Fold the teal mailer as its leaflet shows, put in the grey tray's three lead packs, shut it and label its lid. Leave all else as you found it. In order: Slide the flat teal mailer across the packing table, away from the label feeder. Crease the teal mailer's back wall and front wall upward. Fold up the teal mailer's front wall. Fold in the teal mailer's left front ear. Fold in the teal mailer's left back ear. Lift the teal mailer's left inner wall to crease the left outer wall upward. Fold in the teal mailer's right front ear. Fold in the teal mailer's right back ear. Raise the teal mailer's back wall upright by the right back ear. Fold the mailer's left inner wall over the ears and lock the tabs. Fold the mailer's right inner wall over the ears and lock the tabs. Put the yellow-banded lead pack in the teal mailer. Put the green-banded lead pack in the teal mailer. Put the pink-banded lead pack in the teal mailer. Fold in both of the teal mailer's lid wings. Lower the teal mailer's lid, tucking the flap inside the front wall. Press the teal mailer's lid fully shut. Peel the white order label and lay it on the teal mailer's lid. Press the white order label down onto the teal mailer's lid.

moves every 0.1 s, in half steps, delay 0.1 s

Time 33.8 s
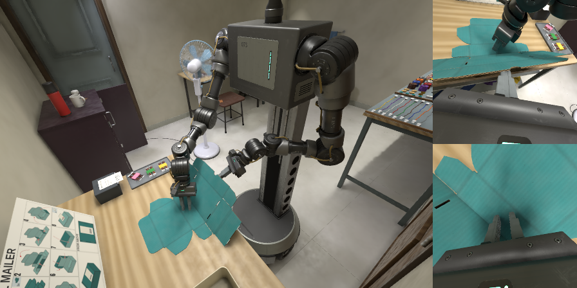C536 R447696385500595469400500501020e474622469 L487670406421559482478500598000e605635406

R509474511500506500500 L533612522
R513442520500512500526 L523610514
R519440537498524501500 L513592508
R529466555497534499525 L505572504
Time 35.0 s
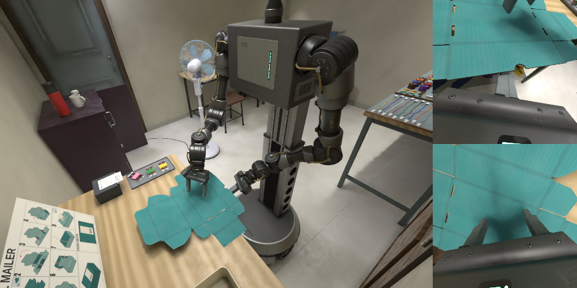C536 R457692403486594469408500540076e488635493 L495706411421559482478500598000e603636407

R500520500
R501516502
R501512502
R503514501
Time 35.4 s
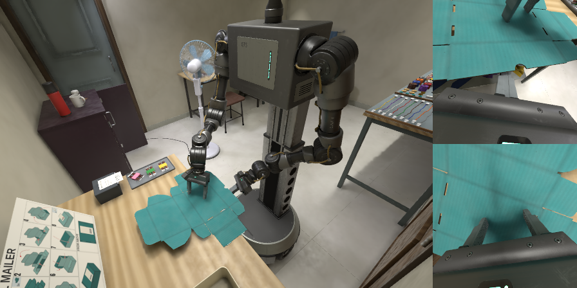C536 R457696403486594469408500540076e487635494 L495706411421559482478500598000e603636407

hold
hold
hold
hold
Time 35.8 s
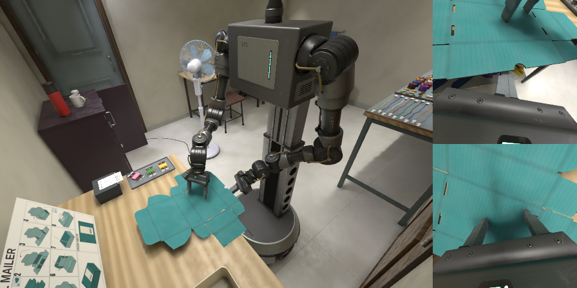C536 R457696403486594468408500540076e486635494 L495706411421559482478500598000e603636407

hold
L499500498
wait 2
L500484500501500497500
L499466503501500494500
L500456504502500492500
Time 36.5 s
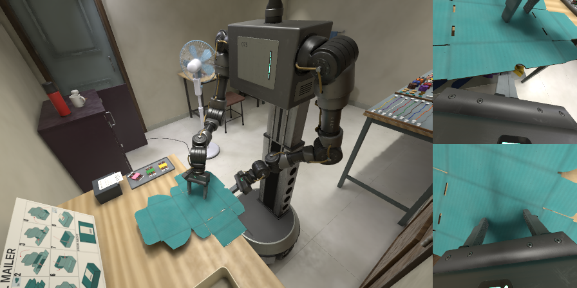C536 R457696403486594468408500540076e486635494 L495705411421559482478500598000e603636407

L497454502502500489500
L493454497502500489500
L490454495502500489500
L485456491504500488500
